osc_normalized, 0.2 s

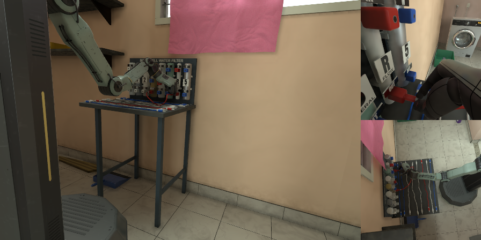R 752 -265 801, 54 -9 -84, -17 -98 0, 0, tips 19 46 148, 22 67 151, 8 53 77, -13 51 69. Base. Camera -565 -647 887, 95 23 -20, 24 -97 5

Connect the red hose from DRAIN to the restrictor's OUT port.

[-0.008, 0.006, 0.003, 0.000, 0.000, 0.000, 1.00, -0.011, -0.129, 0.041, -0.022, 0.135, 0.042, 0.000, -0.005, 0.030, 0.000, -0.004, 0.027, -0.002, 0.000, -0.002]
